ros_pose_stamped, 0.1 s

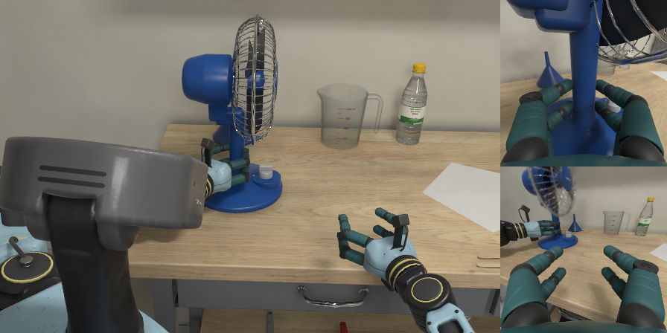R 618 121 98, 44 90 -4, 90 -44 0, 56, tips 19 -36 131, 19 36 131, -19 36 131, -19 -36 131. L 638 480 85, 95 30 -3, 30 -95 0, 26, tips 19 22 130, 19 -21 130, -19 -22 130, -19 23 130. Camera -102 -336 681, 60 63 -49, 73 -69 2
right_pose: {position: {x: 0.6181, y: 0.1211, z: 0.0977}, orientation: {x: -0.613, y: -0.383, z: -0.587, w: 0.365}}
right_gripper: {position: 0.0557}
right_thumb: {thumb_x: 0.0186, thumb_y: -0.0361, thumb_z: 0.1308}
right_index: {index_x: 0.0186, index_y: 0.0358, index_z: 0.1309}
right_middle: {middle_x: -0.0186, middle_y: 0.0358, middle_z: 0.1309}
right_ring: {ring_x: -0.0186, ring_y: -0.0358, ring_z: 0.1309}
left_pose: {position: {x: 0.6375, y: 0.4803, z: 0.0851}, orientation: {x: -0.708, y: -0.109, z: -0.689, w: 0.108}}
left_gripper: {position: 0.0263}
left_thumb: {thumb_x: 0.0185, thumb_y: 0.0216, thumb_z: 0.1295}
left_index: {index_x: 0.0186, index_y: -0.0209, index_z: 0.1301}
left_middle: {middle_x: -0.0186, middle_y: -0.0219, middle_z: 0.1303}
left_ring: {ring_x: -0.0186, ring_y: 0.0226, ring_z: 0.1301}

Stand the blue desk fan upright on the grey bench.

right_pose: {position: {x: 0.6185, y: 0.1213, z: 0.0974}, orientation: {x: -0.613, y: -0.383, z: -0.587, w: 0.365}}
right_gripper: {position: 0.0556}
right_thumb: {thumb_x: 0.0186, thumb_y: -0.0356, thumb_z: 0.1306}
right_index: {index_x: 0.0186, index_y: 0.0360, index_z: 0.1309}
right_middle: {middle_x: -0.0186, middle_y: 0.0360, middle_z: 0.1309}
right_ring: {ring_x: -0.0186, ring_y: -0.0360, ring_z: 0.1309}
left_pose: {position: {x: 0.6379, y: 0.4808, z: 0.0979}, orientation: {x: -0.707, y: -0.110, z: -0.690, w: 0.109}}
left_gripper: {position: 0.0114}
left_thumb: {thumb_x: 0.0186, thumb_y: -0.0036, thumb_z: 0.1183}
left_index: {index_x: 0.0186, index_y: 0.0172, index_z: 0.1082}
left_middle: {middle_x: -0.0186, middle_y: 0.0169, middle_z: 0.1083}
left_ring: {ring_x: -0.0186, ring_y: -0.0164, ring_z: 0.1082}
